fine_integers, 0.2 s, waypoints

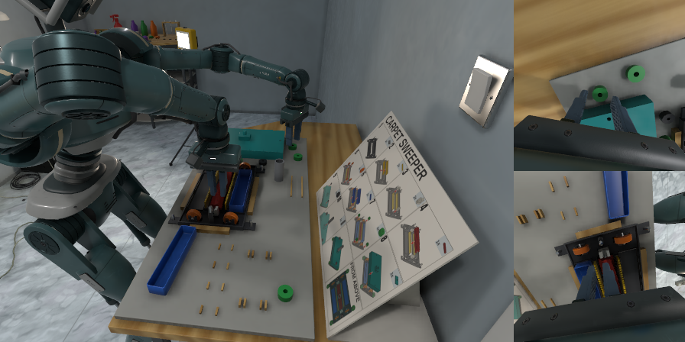R 386 -87 95, -1 0 -100, -100 3 1, 14. L 564 293 48, 0 0 -100, -50 -87 0, 42. Base. Camera 553 -662 543, -10 83 -55, 99 12 0
38560,-8742,9456,21848,-22498,-83,1367,56370,29302,4811,30343,-8131,18,4236,0,0,0

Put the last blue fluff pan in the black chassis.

35995,-13315,9469,21618,-22677,-102,1368,56363,29299,4837,30351,-8133,22,4236,-4,1,0
